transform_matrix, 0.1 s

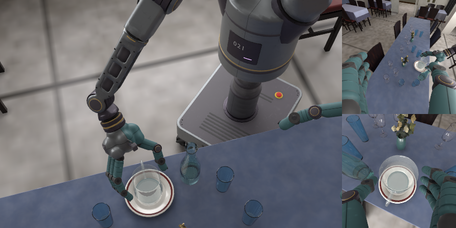R 847 -36 137, 24 64 -73, 95 -31 4, 147, tips 0 -88 232, 37 87 235, 0 87 235, -37 87 235. L 669 449 599, 79 -35 -51, -37 -93 6, 202, tips 0 120 232, 37 -117 234, 0 -117 234, -37 -117 234. Camera 1251 397 1591, -41 -30 -86, -56 83 -2
right matrix: 0.206 0.949 0.238 0.847 0.706 -0.312 0.636 -0.036 0.678 0.037 -0.734 0.137; gripper: 0.147; thumb: 0.000 -0.088 0.232; index: 0.037 0.087 0.235; middle: 0.000 0.087 0.235; ring: -0.037 0.087 0.235
left matrix: 0.494 -0.371 0.786 0.669 -0.142 -0.927 -0.348 0.449 0.858 0.060 -0.511 0.599; gripper: 0.202; thumb: 0.000 0.120 0.232; index: 0.037 -0.117 0.234; middle: 0.000 -0.117 0.234; ring: -0.037 -0.117 0.234

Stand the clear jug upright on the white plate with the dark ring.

right matrix: 0.206 0.950 0.234 0.839 0.706 -0.310 0.637 -0.055 0.678 0.034 -0.734 0.162; gripper: 0.162; thumb: 0.000 -0.097 0.232; index: 0.037 0.093 0.234; middle: 0.000 0.093 0.235; ring: -0.037 0.093 0.235
left matrix: 0.493 -0.371 0.787 0.669 -0.143 -0.927 -0.347 0.449 0.858 0.058 -0.510 0.600
